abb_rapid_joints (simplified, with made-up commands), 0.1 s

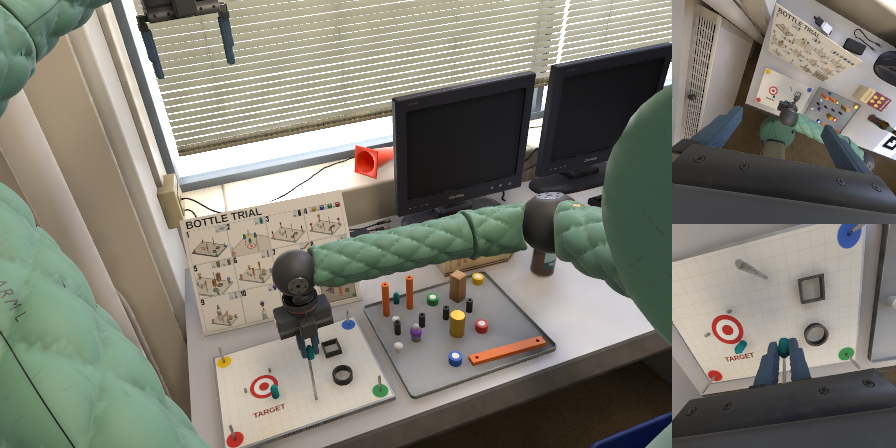R joints 72 23 -86 98 72 -89 83, 736 49 837, 0 0 -100, -14 -99 0, 15. L joints 119 23 -96 66 -68 106 -135, 898 106 1414, 0 0 -100, 0 -100 0, 110. Torso joints 680. Base. Camera 67 251 1585, 77 -34 -54, -46 -88 -10
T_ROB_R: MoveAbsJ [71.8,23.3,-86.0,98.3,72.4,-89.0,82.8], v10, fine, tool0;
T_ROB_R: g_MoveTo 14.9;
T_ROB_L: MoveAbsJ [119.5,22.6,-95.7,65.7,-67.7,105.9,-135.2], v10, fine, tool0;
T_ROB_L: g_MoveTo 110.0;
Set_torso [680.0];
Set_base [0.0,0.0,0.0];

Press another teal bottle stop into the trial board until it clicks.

T_ROB_R: MoveAbsJ [72.6,17.6,-86.5,92.7,72.5,-88.6,83.1], v400, fine, tool0;
T_ROB_R: g_MoveTo 6.4;
